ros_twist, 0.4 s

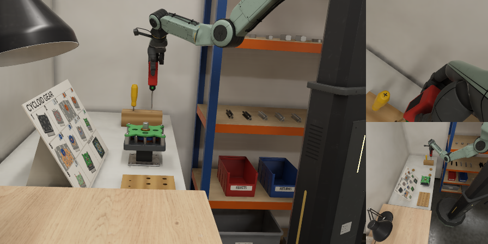R 785 155 262, -2 0 -100, 89 -46 -1, 36, tips 20 27 149, 31 82 150, 7 82 150, -14 51 68. Base. Camera -734 949 487, 81 -52 -26, -52 -85 7

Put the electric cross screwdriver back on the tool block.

twist: {linear: {x: 0.002, y: 0.001, z: -0.033}, angular: {x: -0.02, y: -0.04, z: 0.02}}
gripper: {position: 0.021}
thumb: {thumb_x: 0.000, thumb_y: 0.000, thumb_z: 0.000}
index: {index_x: 0.000, index_y: 0.000, index_z: 0.000}
middle: {middle_x: 0.000, middle_y: 0.000, middle_z: 0.000}
ring: {ring_x: 0.000, ring_y: 0.000, ring_z: 0.000}
cmd_vel: {linear: {x: 0.000, y: 0.000}, angular: {z: 0.000}}
